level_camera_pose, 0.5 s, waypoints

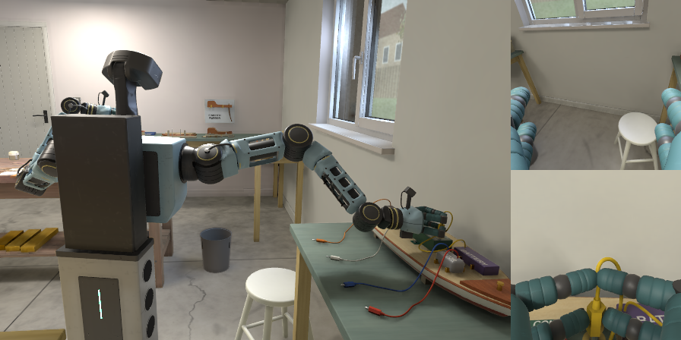R 534 332 878, 100 3 0, 0 -6 -100, 0, tips 19 -6 110, 19 8 110, -19 13 109, -19 -13 108. L -507 106 1398, 88 23 42, 41 10 -91, 112, tips 19 66 131, 19 -66 131, -19 -66 131, -19 66 131. Camera 476, 0 22 98, 100 -2 0
R633583470600503500500494400000t500500500i500500500m500500500r500500500 L373526600588523542541510409112t500500500i500500500m500500500r500500500

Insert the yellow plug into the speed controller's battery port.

R634584470t500503498i500494497m500497498r500503499
